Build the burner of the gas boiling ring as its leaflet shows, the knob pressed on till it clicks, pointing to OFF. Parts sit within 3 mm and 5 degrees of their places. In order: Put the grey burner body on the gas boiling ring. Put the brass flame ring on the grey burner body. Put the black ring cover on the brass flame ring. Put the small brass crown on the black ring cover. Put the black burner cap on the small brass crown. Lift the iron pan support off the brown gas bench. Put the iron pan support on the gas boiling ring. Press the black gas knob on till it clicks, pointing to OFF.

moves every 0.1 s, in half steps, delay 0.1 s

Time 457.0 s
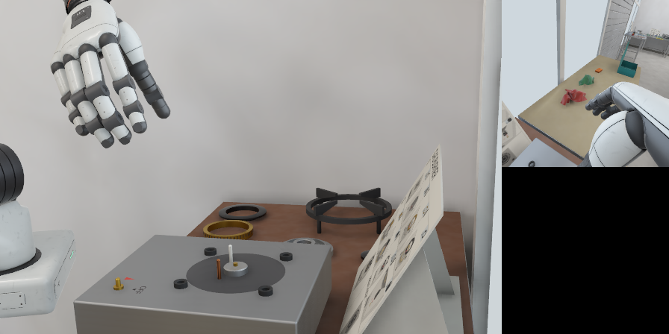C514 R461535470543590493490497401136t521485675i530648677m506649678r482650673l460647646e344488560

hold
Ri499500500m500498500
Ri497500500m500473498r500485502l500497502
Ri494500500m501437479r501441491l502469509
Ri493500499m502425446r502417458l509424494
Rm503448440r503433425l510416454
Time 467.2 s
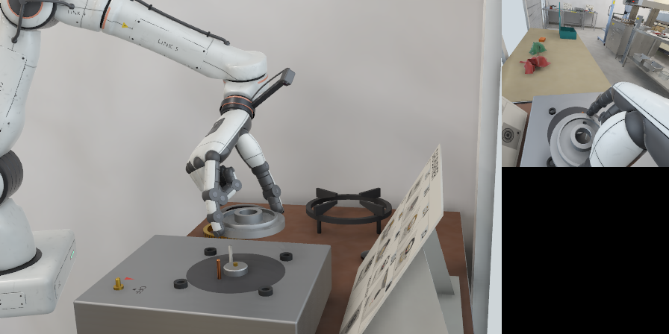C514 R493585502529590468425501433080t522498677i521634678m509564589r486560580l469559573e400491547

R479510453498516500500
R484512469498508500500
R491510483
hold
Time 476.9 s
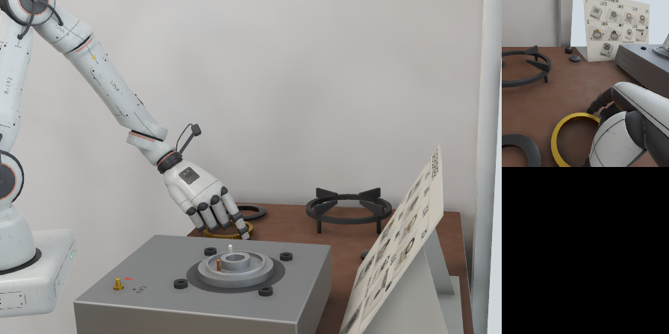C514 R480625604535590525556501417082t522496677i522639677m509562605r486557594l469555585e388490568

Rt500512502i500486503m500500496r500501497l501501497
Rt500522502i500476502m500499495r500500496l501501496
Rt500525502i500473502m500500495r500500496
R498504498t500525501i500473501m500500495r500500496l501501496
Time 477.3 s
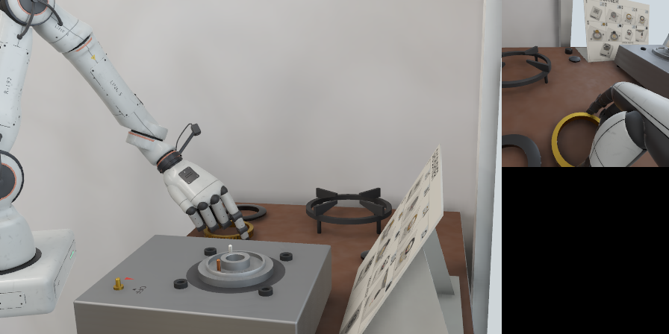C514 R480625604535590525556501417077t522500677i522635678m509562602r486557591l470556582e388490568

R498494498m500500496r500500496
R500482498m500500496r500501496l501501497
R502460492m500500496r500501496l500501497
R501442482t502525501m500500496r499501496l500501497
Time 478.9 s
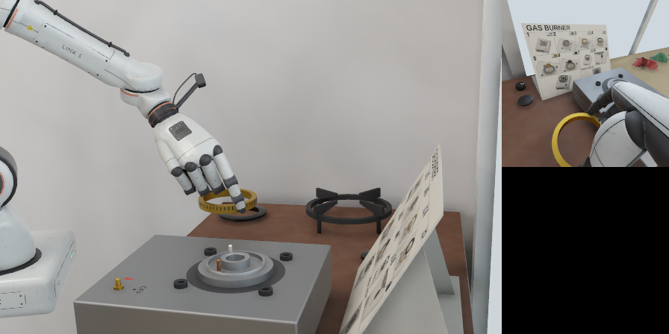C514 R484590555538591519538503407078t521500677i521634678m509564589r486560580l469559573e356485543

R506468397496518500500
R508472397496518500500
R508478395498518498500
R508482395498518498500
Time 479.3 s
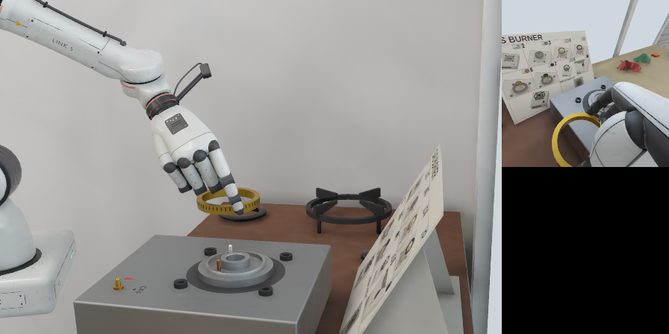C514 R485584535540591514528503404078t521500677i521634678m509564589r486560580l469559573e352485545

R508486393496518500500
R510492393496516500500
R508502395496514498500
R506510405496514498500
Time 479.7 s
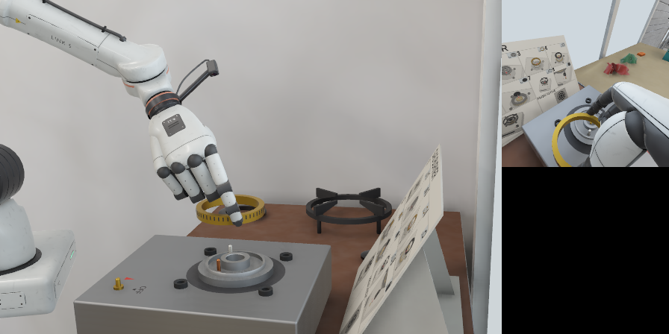C514 R487581511541591510516503401078t521500677i521634678m509564589r486560580l469559573e356485548

R505522424498512500500
R505532444498508500500
R502536468
R499530488496504498500
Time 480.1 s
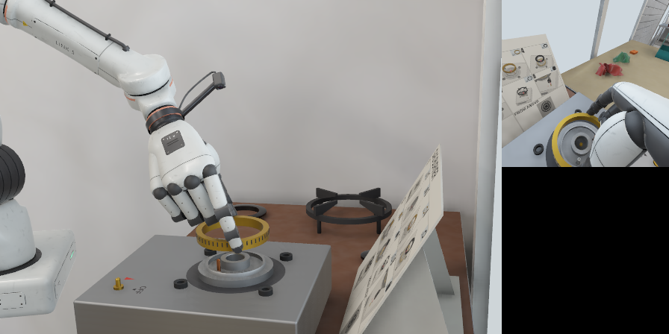C514 R488585492542591507509504400078t521500677i521634678m509564589r486560580l469559573e365484547

R500516500
hold
Rt500525501i502474502r499501499
hold
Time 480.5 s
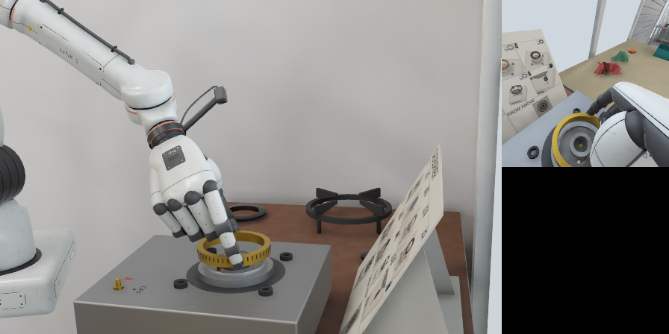C514 R488591490542591505507502400078t521500677i521634678m509564589r486560580l469559573e368484546

hold
hold
R500502500
R500508502
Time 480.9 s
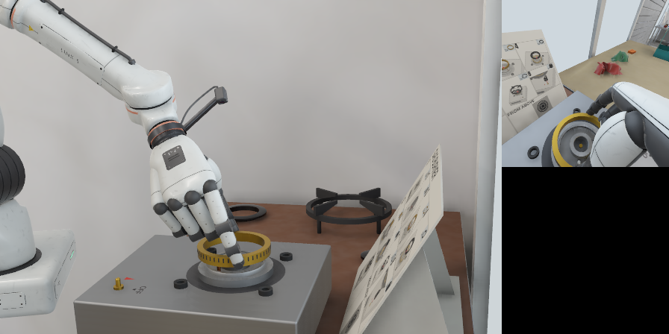C514 R488591490542591504507502400078t520500677i521634679m509564589r485561579l469559572e368484546

R500512502
R498514500
R498512500
R498510500
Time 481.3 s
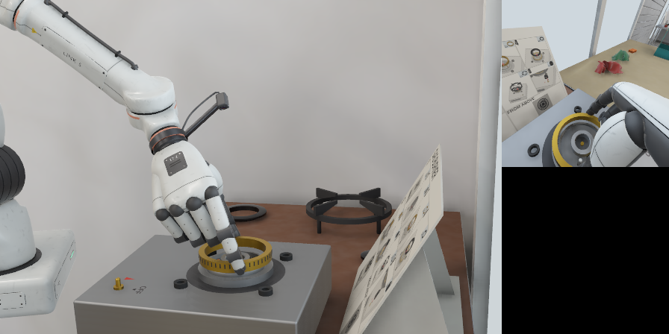C514 R489594490542591504507502400078t520500677i522634679m509564589r485561579l469559572e370484545

R498508500t502525501i501474501
R498508500
hold
hold
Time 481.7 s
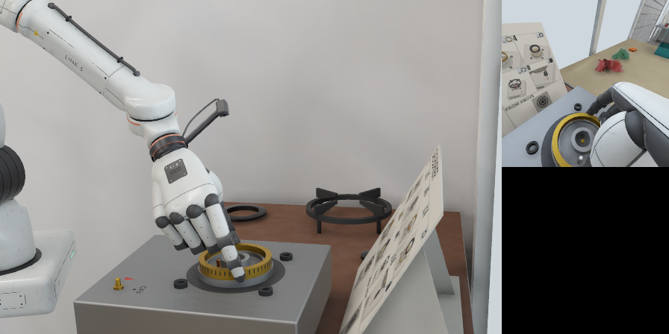C514 R488597490542591504507502400078t520500677i521634679m509564589r485561579l469559572e371485545

R498502500t502519501i501481501
Rt500506501i500494501
Rt500499500i500501500
Ri500501500
Rt500499500i500501500
Rt500498500i500502500
Rt500496500i500504500
Rm500500501r500500501l500500501
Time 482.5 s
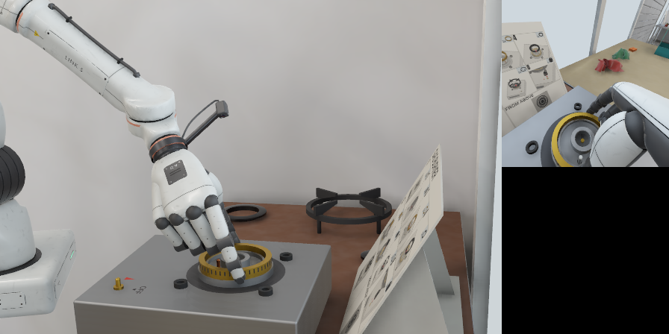C514 R488597490542591504507502400085t520495677i522639678m509564589r485561579l469559572e371485545

R500498500t500497500i499502500m500499507r500499502l500500504
Rt501498500i500501500m500497510r500497509l501497507
Rt501498500i500501500m500498511r500498506l501498504
Rm500500508r501496506l501498506
Rr500498505l501498504
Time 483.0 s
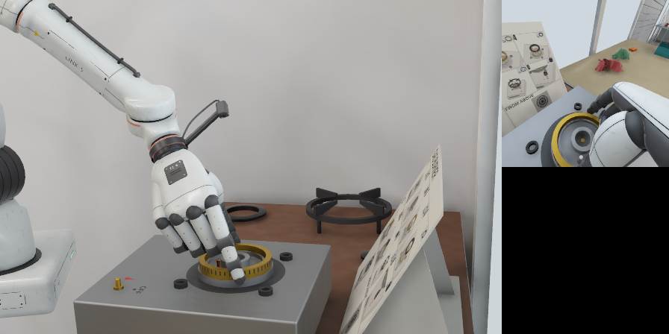C514 R488597490542591504507502400088t521491677i521641678m509561600r486558587l469557579e372485545

Rm499500503l501498504
Rl500500502
R500496500t500497499i500503499m500500501r500501502l500500502
R498482500t500496499i500504499r500501502
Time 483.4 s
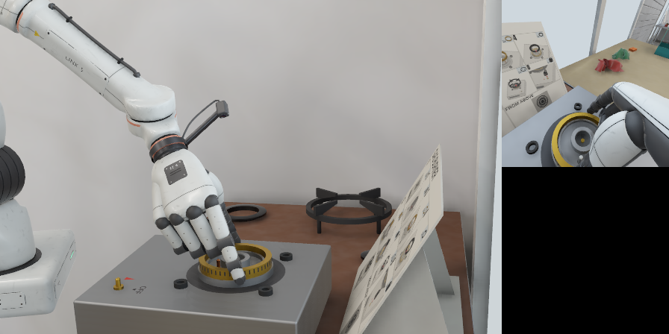C514 R488597490542591504507502400089t521491677i521642678m508562605r486556591l469555583e372485545

R498466504r500501502l501500501
R499458518500498502500
R500460538500496502500
R502468564500490504500
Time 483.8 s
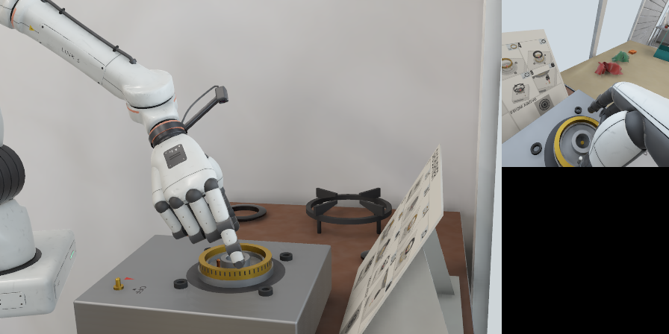C514 R488590493542591505507502400096t521487676i521646677m509562605r486557594l470555585e368484546

R501478586498482506500
R502484600498478506500
R502488604500476508500
R502492604500472508500
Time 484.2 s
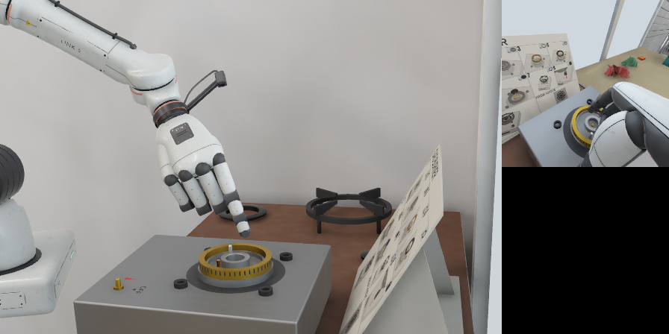C514 R489585512538592508520500402095t521487676i521646677m509562605r486557594l470555585e361484547

R504494602500470508500
R502496604501470510500
R502498606499468510500
R502504604499468510500
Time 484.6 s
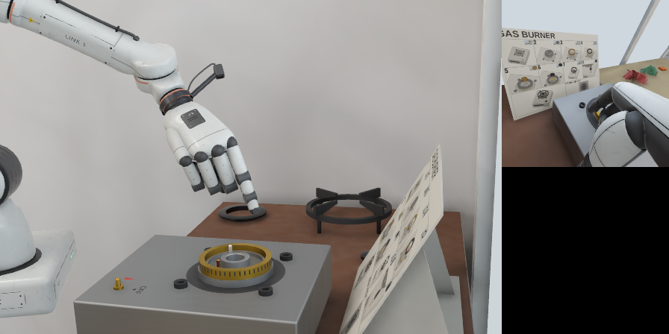C514 R489584535529595513540500408095t521487676i521646677m509562605r486557594l470555585e358485546

R502508604499466510500
R502512604496466508500
R502516604496466508500
R502522604496464508500
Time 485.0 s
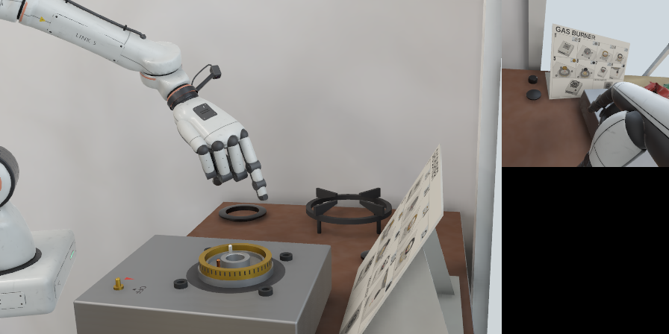C514 R490586558519597514561499421095t521487676i521646677m509562605r486557594l470555585e361484545

R502524602496464506500
R500530600496466506500
R498534598494466506500
R500534600494466506500
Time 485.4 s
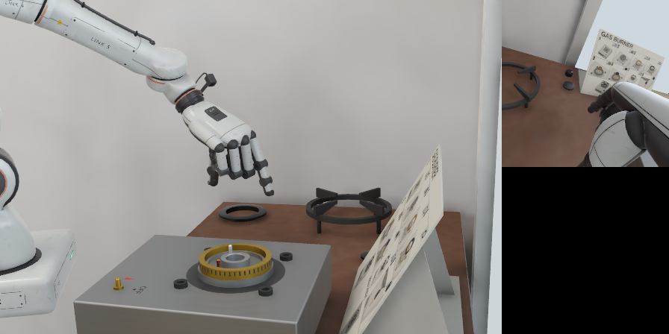C514 R490592580510599513579500439095t521487676i521646677m509562605r486557594l470555585e369484548

R500536600494468504500
R498538600494468504500
R496538598494470504500
R498536598496472502500
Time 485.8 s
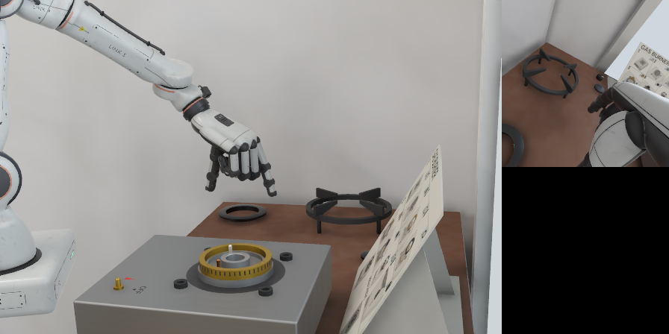C514 R489599599504600508590500457095t521487676i521646677m509562605r486557594l470555585e379486555

R498536600496472502500
R498536598496474502500
R498538596496476500500
R497536586496480500500
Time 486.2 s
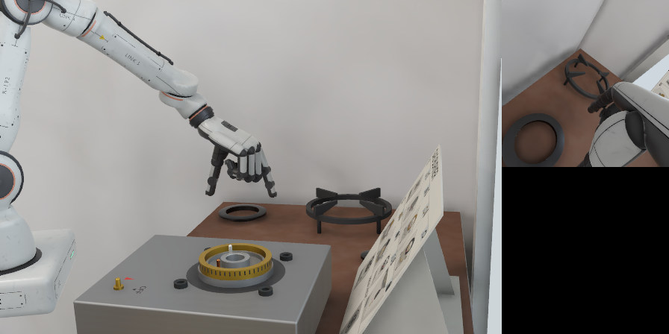C514 R489608624500600502598500478095t521487676i521646677m509562605r486557594l470555585e388489565

R496532572498484500500
R497526554500488500500
R498522536
R499512516
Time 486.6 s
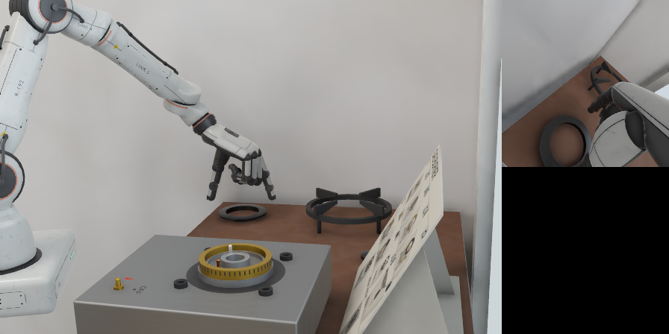C514 R489614637500600499599500488095t521487676i521646677m509562605r486557594l470555585e394494575

R498504504502498498500
hold
hold
R500512496
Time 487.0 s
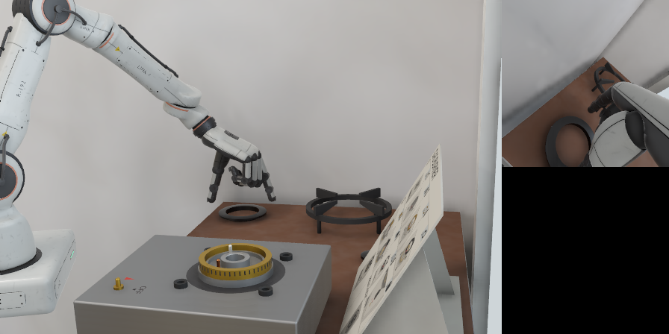C514 R489616640501600500599499489095t521487676i521646677m509562605r486557594l470555585e395495577

R500526494
R500534496
R498532498
R498528496
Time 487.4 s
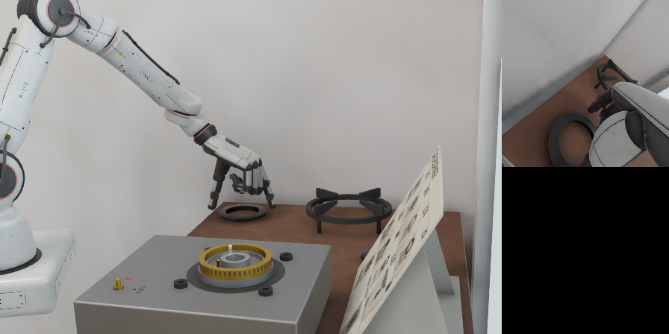C514 R489621639500600500599500489095t521487676i521646677m509562605r486557594l470555585e397496578

R498518496
R498508498
hold
hold
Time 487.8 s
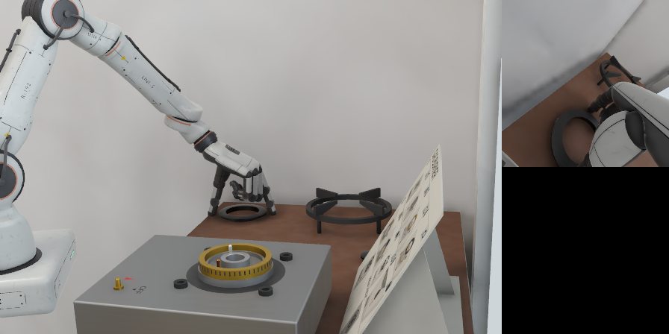C514 R489625639500600500599500489096t521487676i521646677m509562605r486557594l470555585e398497580

Rt501504501i500493501
Rt501510501i500488501
Rt501513501i500485501
Rt500513500i500487500
Ri500500501
